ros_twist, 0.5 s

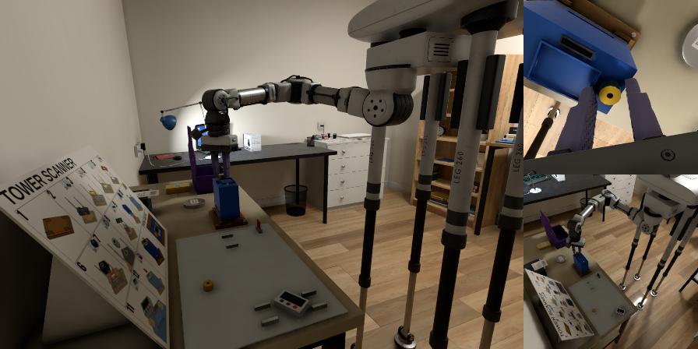R 688 -218 959, -1 -1 -100, 66 -75 0, 28. Base. Camera 862 608 1160, -34 -91 -24, -93 36 -3

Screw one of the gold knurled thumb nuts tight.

twist: {linear: {x: 0.000, y: 0.000, z: 0.000}, angular: {x: 0.00, y: 0.00, z: 1.36}}
gripper: {position: 0.028}
cmd_vel: {linear: {x: 0.000, y: 0.000}, angular: {z: 0.000}}
